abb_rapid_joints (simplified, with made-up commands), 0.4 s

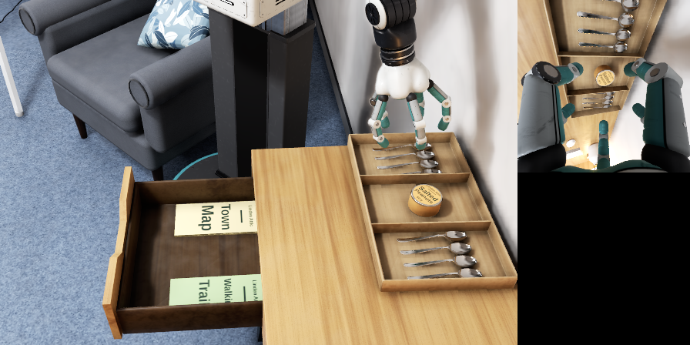R joints -83 37 108 18 18 -19, 112 585 313, -5 32 -95, 11 94 31, 105, tips 0 -61 147, 57 -19 146, 36 48 147, -35 49 147, -57 -19 147. Torso joints 772. Camera 957 931 1008, -54 -48 -69, -66 75 0
MoveAbsJ [-82.6,36.7,108.2,18.4,17.5,-18.5], v10, fine, tool0;
g_MoveTo 104.7;
Set_thumb [0.0,-60.6,146.6];
Set_index [57.1,-18.6,146.4];
Set_middle [35.5,48.5,146.5];
Set_ring [-35.5,48.7,146.7];
Set_little [-57.2,-18.6,146.8];
Set_torso [772.3];

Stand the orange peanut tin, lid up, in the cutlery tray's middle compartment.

MoveAbsJ [-82.5,35.2,109.8,18.2,17.8,-18.3], v30, fine, tool0;
g_MoveTo 105.3;
Set_thumb [0.0,-60.9,146.6];
Set_index [57.0,-18.8,146.3];
Set_middle [35.0,48.0,146.6];
Set_ring [-35.8,49.0,146.8];
Set_little [-57.1,-19.0,146.7];
